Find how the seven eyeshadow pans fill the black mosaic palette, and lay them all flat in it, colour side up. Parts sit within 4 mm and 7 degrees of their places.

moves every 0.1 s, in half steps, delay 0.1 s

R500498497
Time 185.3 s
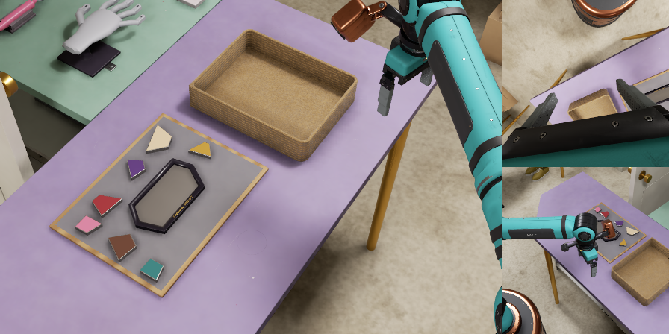C552 R578749490500600500425500434110

E491508
E467527
E434555
E400582
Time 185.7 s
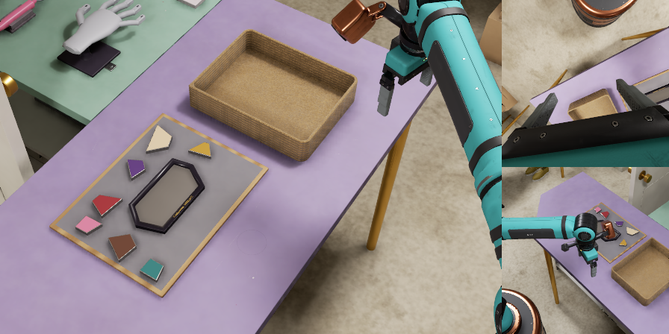C552 R578749490500600500425500434110

E376603
E365612
E370608
E389592
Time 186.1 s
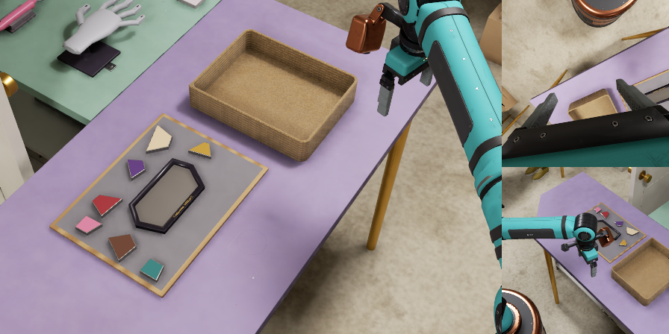C552 R578749490500600500425500434110

E421565
hold
hold
hold
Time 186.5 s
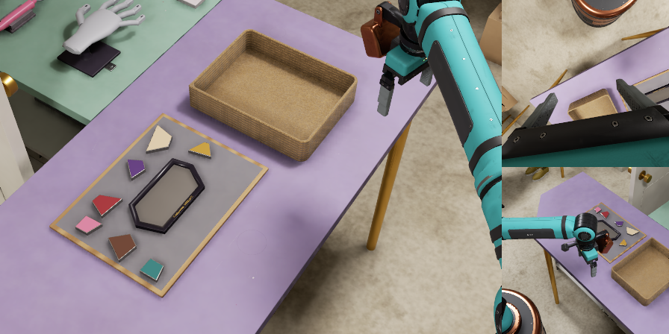C552 R578749490500600500425500434110

hold
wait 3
R493498499500500500460
R483498501500498500460
R461502508500494500460
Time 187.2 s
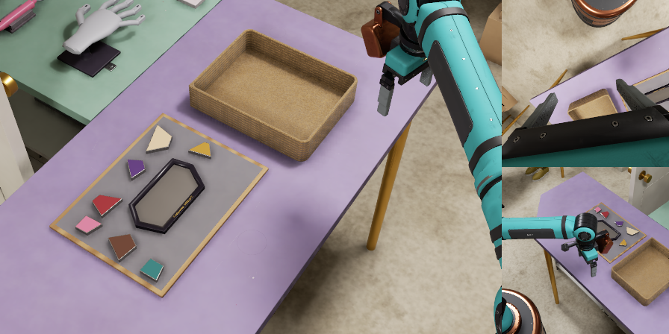C552 R577749490500600500425500434100

R437508514500490500471
R419518518500488500500
R407526520501486501500
R404532521501486501500
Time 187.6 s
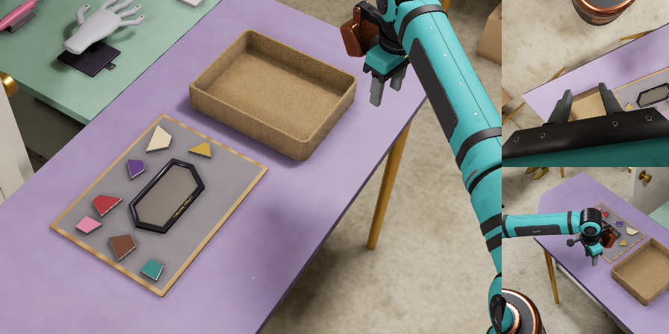C552 R567751493500600499428500430049

R402536523501486501500
R403542522500486500500
R402546523500486500500
R403550522501486502500
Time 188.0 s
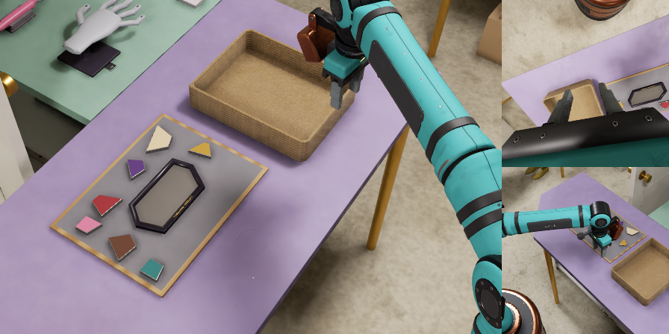C552 R549758498501600500435500424049

R404554524501486502500
R404560524501486502500
R403564524500486503500
R403568522500486503500
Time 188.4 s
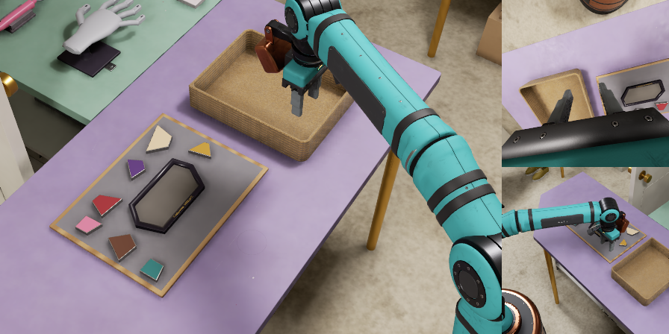C552 R530769503501600500442501418049

R405570523501486502500
R402574522500486500500
R404576523500486500500
R403580523501486502500
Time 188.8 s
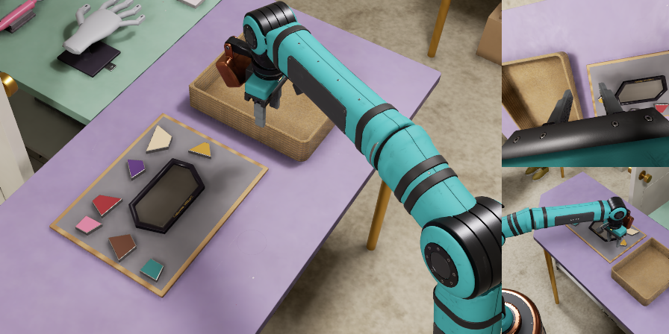C552 R512782507501600500450500413049

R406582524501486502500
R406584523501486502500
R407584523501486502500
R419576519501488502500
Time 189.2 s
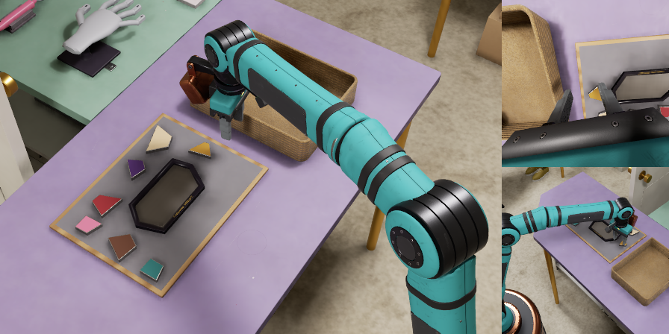C552 R494798512501600500459500409049

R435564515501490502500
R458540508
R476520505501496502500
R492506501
